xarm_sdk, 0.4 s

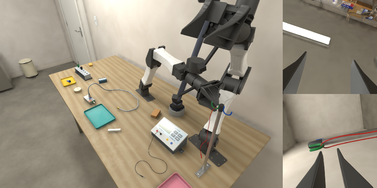R 148 337 345, 12 99 -8, 0 -8 -100, 25. L 257 307 600, 94 2 35, 1 100 -7, 75. Camera 578 599 716, -39 -73 -56, -86 51 -5
right.set_servo_cartesian([148.0, 337.0, 345.3, -94.4, -0.6, -6.7])
right.set_gripper_position(279)
left.set_servo_cartesian([257.0, 307.3, 600.1, -11.9, 69.3, -11.5])
left.set_gripper_position(850)

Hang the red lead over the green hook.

right.set_servo_cartesian([119.3, 326.1, 382.7, -90.4, 0.0, 2.4])
right.set_gripper_position(449)
left.set_servo_cartesian([257.1, 307.1, 599.9, -12.1, 69.4, -11.7])
